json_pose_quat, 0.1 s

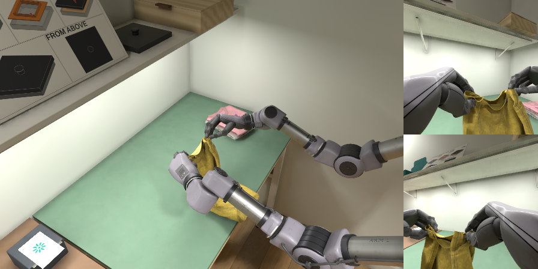R 753 -65 204, 35 75 -57, 85 1 53, 0, tips 16 47 121, 21 59 126, 5 57 125, -11 51 122, -29 52 109. L 760 71 190, 36 -74 -57, -85 0 -53, 0, tips 14 -45 122, 21 -59 126, 5 -59 125, -11 -52 122, -29 -53 109. Base. Camera 290 749 938, 41 -67 -61, -85 -53 1
{"right": {"position": [0.753, -0.065, 0.204], "rotation": [0.100, -0.537, -0.704, -0.454], "gripper": 0.000, "thumb": [0.016, 0.047, 0.121], "index": [0.021, 0.059, 0.126], "middle": [0.005, 0.057, 0.125], "ring": [-0.011, 0.051, 0.122], "little": [-0.029, 0.052, 0.109]}, "left": {"position": [0.760, 0.071, 0.190], "rotation": [0.097, 0.545, -0.700, 0.452], "gripper": 0.000, "thumb": [0.014, -0.045, 0.122], "index": [0.021, -0.059, 0.126], "middle": [0.005, -0.059, 0.125], "ring": [-0.011, -0.052, 0.122], "little": [-0.029, -0.053, 0.109]}, "base": [0.000, 0.000, 0.000]}

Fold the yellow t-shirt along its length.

{"right": {"position": [0.767, -0.066, 0.203], "rotation": [0.107, -0.545, -0.701, -0.448], "thumb": [0.019, 0.067, 0.111], "index": [0.020, 0.041, 0.119], "middle": [0.005, 0.049, 0.122]}, "left": {"position": [0.773, 0.072, 0.190], "rotation": [0.106, 0.549, -0.698, 0.448], "thumb": [0.018, -0.066, 0.112], "index": [0.021, -0.042, 0.119], "middle": [0.005, -0.050, 0.121], "ring": [-0.011, -0.053, 0.122], "little": [-0.030, -0.054, 0.109]}}
